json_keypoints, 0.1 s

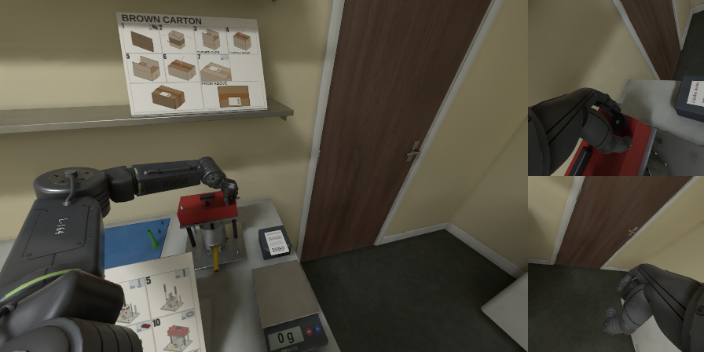R 493 -269 434, 0 0 -100, 100 0 0, 17, tips 14 19 90, 14 60 91, 5 37 63, -9 34 55, -18 33 50. L 563 450 251, -3 0 -100, -98 -20 3, 42, tips 13 -13 104, 20 -67 105, 5 -67 105, -8 -34 54, -18 -33 49. Base. Head 30 31. Camera 131 46 714, 74 43 -52, 50 -87 0
{"right": {"points": [493.5, -268.6, 554.3, 475.0, -268.7, 434.3, 511.7, -268.6, 434.2], "thumb": [13.7, 18.9, 90.4], "index": [13.9, 59.7, 91.2], "middle": [5.0, 36.6, 62.6], "ring": [-8.7, 34.0, 55.4], "little": [-18.0, 32.6, 50.2]}, "left": {"points": [566.6, 450.3, 371.4, 532.9, 443.8, 252.3, 593.3, 456.0, 250.5], "thumb": [13.5, -12.9, 104.2], "index": [20.0, -67.4, 105.1], "middle": [5.4, -66.9, 105.1], "ring": [-8.4, -33.5, 54.1], "little": [-18.0, -32.8, 48.6]}, "base": [0.0, 0.0, 0.000], "head": [0.522, 0.548]}

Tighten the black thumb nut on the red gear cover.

{"right": {"points": [493.2, -269.0, 554.3, 475.0, -268.9, 434.3, 511.4, -268.8, 434.3], "thumb": [13.7, 18.8, 90.5], "index": [13.9, 59.8, 91.3], "middle": [5.0, 36.7, 62.9], "ring": [-8.7, 34.1, 56.0], "little": [-17.8, 32.6, 50.6]}, "left": {"points": [567.3, 450.1, 374.7, 547.4, 428.9, 254.8, 585.3, 471.7, 254.6], "thumb": [13.0, -18.1, 104.2], "index": [20.0, -65.7, 105.3], "middle": [5.4, -65.2, 105.2], "ring": [-8.4, -33.5, 55.3], "little": [-17.7, -32.8, 49.3]}, "base": [-0.1, 0.0, 0.000], "head": [0.520, 0.549]}
